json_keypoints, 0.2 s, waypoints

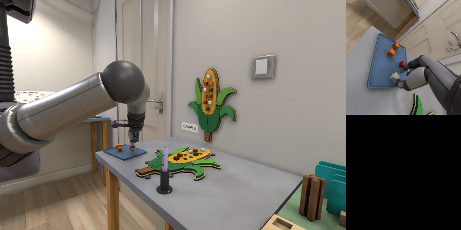R 454 7 39, 1 0 -100, 42 91 0, 11, tips 13 22 104, 13 57 106, 5 36 62, -9 34 55. Base. Camera 99 -676 286, 65 75 -13, 76 -65 2
{"arm": {"points": [453.6, 6.8, 159.1, 447.6, -7.6, 39.1, 460.7, 21.0, 39.1], "thumb": [12.9, 22.4, 104.1], "index": [12.7, 56.8, 105.6], "middle": [5.3, 36.2, 61.9], "ring": [-8.8, 33.9, 55.0]}, "base": [0.0, 0.0, 0.000]}

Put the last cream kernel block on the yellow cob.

{"arm": {"points": [453.8, 6.2, 147.7, 447.5, -8.0, 27.7, 460.3, 20.9, 27.7], "thumb": [13.0, 22.5, 104.2], "index": [12.9, 56.2, 104.9], "middle": [5.3, 36.3, 62.2], "ring": [-8.8, 34.0, 54.5]}}
